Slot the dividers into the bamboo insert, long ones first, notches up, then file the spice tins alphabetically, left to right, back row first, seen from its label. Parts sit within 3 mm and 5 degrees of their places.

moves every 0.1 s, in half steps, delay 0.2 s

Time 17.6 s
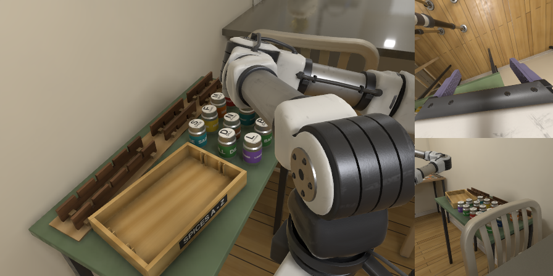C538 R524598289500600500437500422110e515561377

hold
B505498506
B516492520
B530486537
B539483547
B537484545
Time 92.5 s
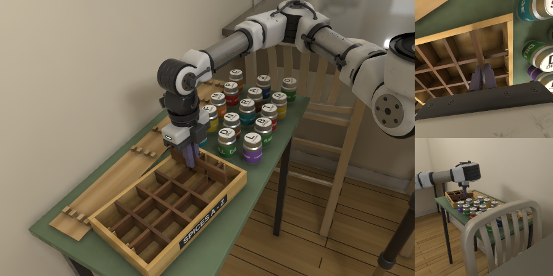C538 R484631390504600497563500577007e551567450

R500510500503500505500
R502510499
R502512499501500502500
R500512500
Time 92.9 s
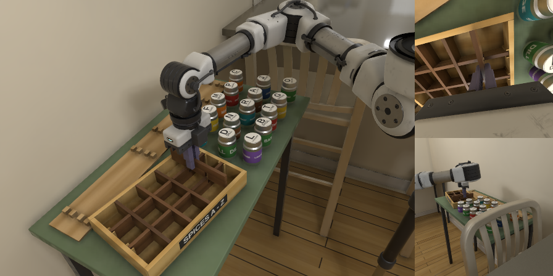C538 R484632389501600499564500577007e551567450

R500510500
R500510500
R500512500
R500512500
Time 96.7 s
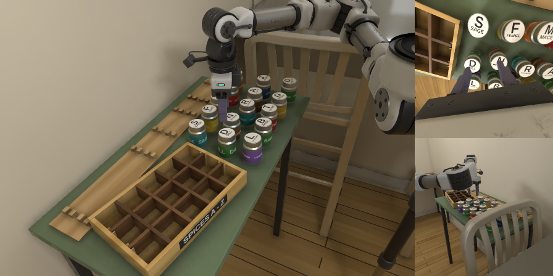C538 R506617425501600500507500600058e589568458

R554500587502462499500e570496487
R555500586502462499500e569480483
R555500586499464498500e562484483
R552502581499468498500e554502485
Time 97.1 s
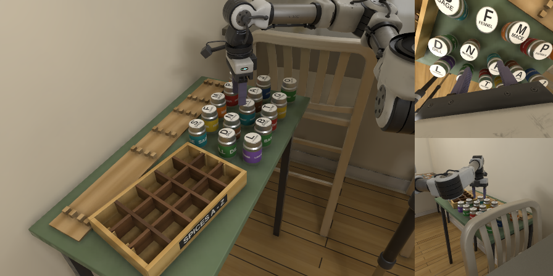C538 R517617443500600500480500598058e606571456

R546508575502474499500
R538512561502484499500
R531516547
R517518527500498500500
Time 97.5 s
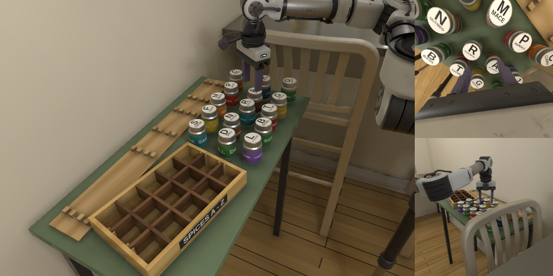C538 R527617460501600500458500591058e617570453

R507516512
R502510503
hold
hold
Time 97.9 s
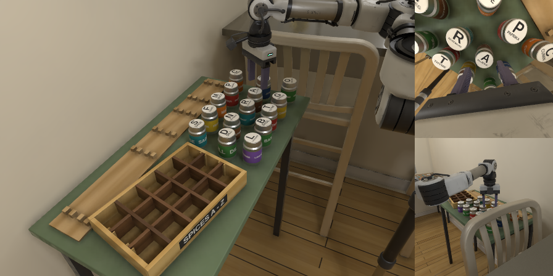C538 R532621467501600500455500589058e620572452

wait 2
R493510500
R487524498
R489536497
R494538499500500500476
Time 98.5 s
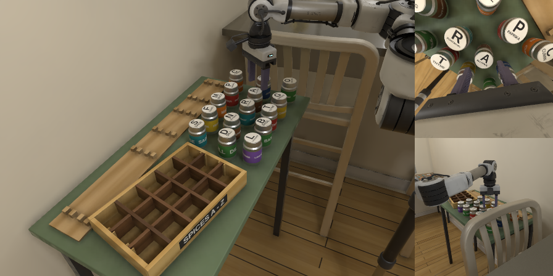C538 R531622467501600501455500589058e620573452

R497530499
R497520499
R500510500
hold
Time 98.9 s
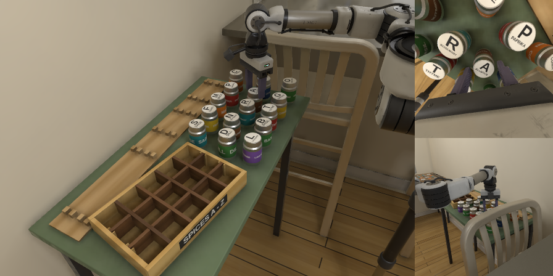C538 R530629467501600500455500589052e619576453

hold
R500490500
R500472500
R500438500
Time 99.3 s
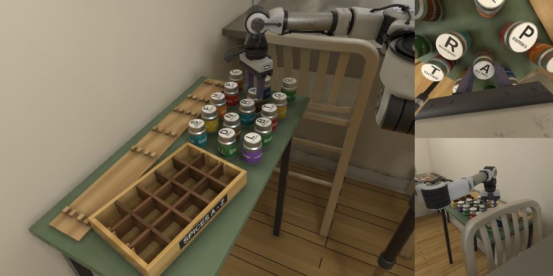C538 R530630467501600501455500589043e619577453

R498410497
R489396486e486430497
R477402470500502500500e480418494
R457426446500506500500e461430498
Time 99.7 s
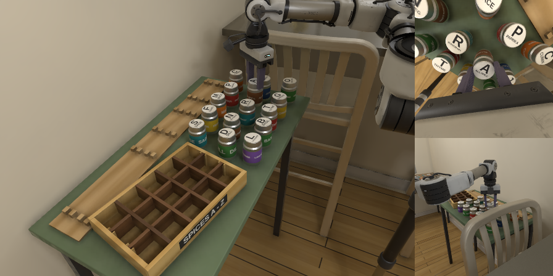C538 R530618466501600501455500589043e619571452

R440454426500508500500
R429480415500508500500
R425494410500508500500
R427500409498510501500
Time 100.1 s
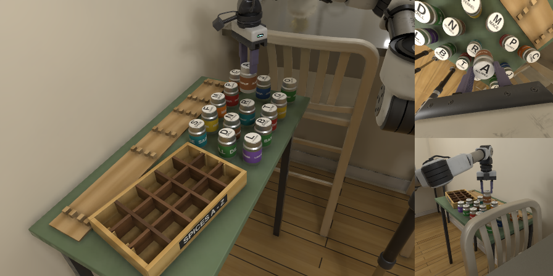C538 R521603456501600501458500591043e611557452

R427500409498510501500
R426500411498508501500e412496505
R425500410500508500500e405502502
R425500410501510502500
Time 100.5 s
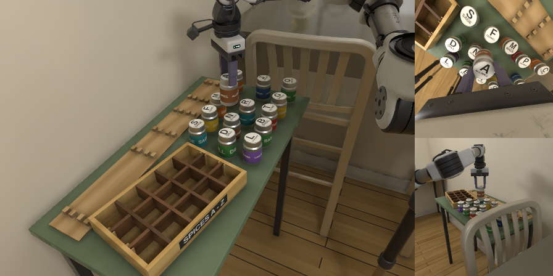C538 R506602437501600500465500594043e595552454

R427500409501510502500
R428498410498508501500
R428500410498508501500
R426500411498508501500
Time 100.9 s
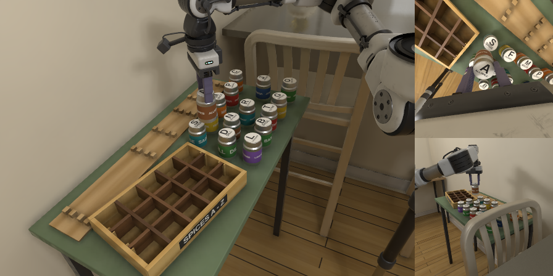C538 R491602418501600501471499596043e574551453

R425500410500508500500
R427500409500508500500
R427500409499510503500
R428498410499510503500
